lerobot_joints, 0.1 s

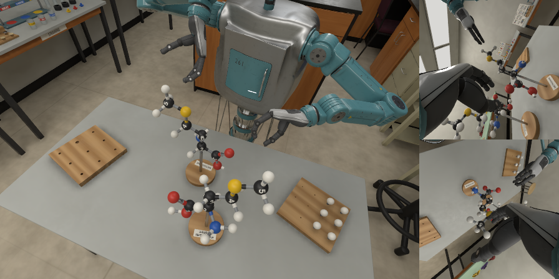R joints 115 25 -75 108 76 -91 -36, 492 -73 421, 76 -39 -52, 4 82 -57, 89, tips 15 -5 125, 24 98 126, 7 99 125. L joints 5 69 2 134 77 -31 -29, 453 232 270, 65 -22 -73, -32 79 -53, 34, tips 15 -23 124, 24 -71 125, 7 -72 125. Torso joints 353. Base. Camera 918 338 779, -54 -35 -77, -59 81 5
{"right_j1.pos": 115.0, "right_j2.pos": 24.6, "right_j3.pos": -75.0, "right_j4.pos": 107.6, "right_j5.pos": 76.3, "right_j6.pos": -91.0, "right_j7.pos": -35.5, "right_grip.pos": 92, "right_thumb_x.pos": 14.8, "right_thumb_y.pos": -5.0, "right_thumb_z.pos": 124.6, "right_index_x.pos": 23.8, "right_index_y.pos": 98.3, "right_index_z.pos": 125.8, "right_middle_x.pos": 6.6, "right_middle_y.pos": 98.7, "right_middle_z.pos": 125.2, "left_j1.pos": 5.3, "left_j2.pos": 68.9, "left_j3.pos": 2.0, "left_j4.pos": 133.7, "left_j5.pos": 77.4, "left_j6.pos": -31.1, "left_j7.pos": -28.9, "left_grip.pos": 35, "left_thumb_x.pos": 15.1, "left_thumb_y.pos": -22.6, "left_thumb_z.pos": 124.4, "left_index_x.pos": 24.2, "left_index_y.pos": -70.9, "left_index_z.pos": 125.4, "left_middle_x.pos": 6.7, "left_middle_y.pos": -71.7, "left_middle_z.pos": 125.0, "t1.pos": 352.6, "forward.pos": 0.0, "left.pos": 0.0, "turn_left.pos": 0.0}

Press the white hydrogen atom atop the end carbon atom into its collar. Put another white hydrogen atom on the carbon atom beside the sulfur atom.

{"right_j1.pos": 115.8, "right_j2.pos": 21.9, "right_j3.pos": -78.4, "right_j4.pos": 109.4, "right_j5.pos": 73.7, "right_j6.pos": -92.2, "right_j7.pos": -40.0, "right_grip.pos": 92, "right_thumb_x.pos": 14.9, "right_thumb_y.pos": -5.5, "right_thumb_z.pos": 124.6, "right_index_x.pos": 23.8, "right_index_y.pos": 98.4, "right_index_z.pos": 125.8, "right_middle_x.pos": 6.6, "right_middle_y.pos": 98.5, "right_middle_z.pos": 125.2, "left_j1.pos": -15.0, "left_j2.pos": 60.9, "left_j3.pos": 20.3, "left_j4.pos": 132.6, "left_j5.pos": 83.4, "left_j6.pos": -33.0, "left_j7.pos": -42.2, "left_grip.pos": 35, "left_thumb_x.pos": 15.3, "left_thumb_y.pos": -23.1, "left_thumb_z.pos": 124.4, "left_index_x.pos": 24.1, "left_index_y.pos": -71.0, "left_index_z.pos": 125.4, "left_middle_x.pos": 6.6, "left_middle_y.pos": -71.7, "left_middle_z.pos": 125.0, "t1.pos": 352.5, "forward.pos": 0.1, "left.pos": -0.1, "turn_left.pos": 0.0}
